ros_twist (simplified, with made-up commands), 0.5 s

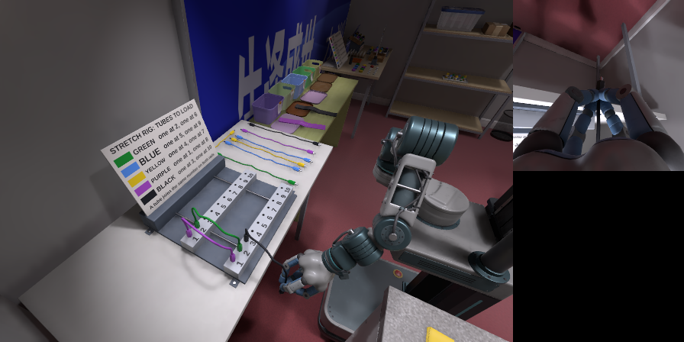R 423 390 803, 55 26 -79, 18 89 42, 3, tips 0 -9 158, 11 0 157, 0 14 159, -13 0 160. Base. Camera 384 711 1515, 31 -69 -66, -91 -42 1

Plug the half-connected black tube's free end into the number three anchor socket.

twist: {linear: {x: 0.085, y: -0.148, z: 0.215}, angular: {x: -0.05, y: 0.15, z: 0.41}}
gripper: {position: 0.000}
thumb: {thumb_x: 0.000, thumb_y: 0.000, thumb_z: 0.000}
index: {index_x: 0.000, index_y: 0.000, index_z: 0.000}
middle: {middle_x: 0.000, middle_y: 0.000, middle_z: 0.000}
ring: {ring_x: 0.000, ring_y: 0.000, ring_z: 0.000}
cmd_vel: {linear: {x: 0.000, y: 0.000}, angular: {z: 0.000}}
